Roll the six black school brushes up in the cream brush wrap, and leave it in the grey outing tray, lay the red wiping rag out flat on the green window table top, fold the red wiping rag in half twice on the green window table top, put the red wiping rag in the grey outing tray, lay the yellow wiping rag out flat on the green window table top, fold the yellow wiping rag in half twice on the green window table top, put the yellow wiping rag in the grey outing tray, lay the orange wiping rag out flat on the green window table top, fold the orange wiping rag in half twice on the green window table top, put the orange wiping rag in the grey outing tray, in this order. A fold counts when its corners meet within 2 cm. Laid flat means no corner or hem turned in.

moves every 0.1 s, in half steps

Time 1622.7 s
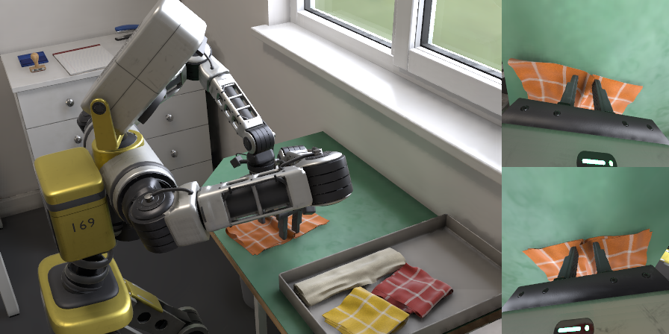C530 R511718545494599509420501440029e525635475 L498718562506599491580500560028e455630617

hold
hold
hold
R501508498498500499494 L500508500502500501494
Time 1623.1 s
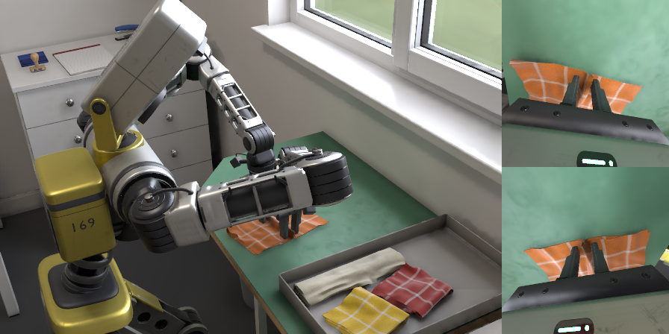C530 R511718545494599509420500440018e525635475 L498718562507599491580500560018e455630617

hold
hold
hold
R500508500500500500495 L499508502498500499495
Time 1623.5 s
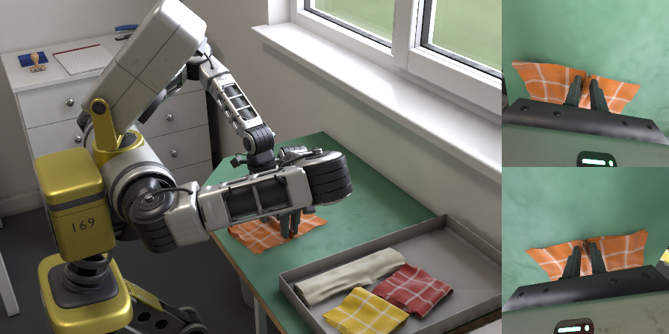C530 R511718545494599508420500440014e525635475 L498718562506599492580500560014e455630617

hold
hold
R501508498499500502500
R501508498499500502493 L499508502501500503493
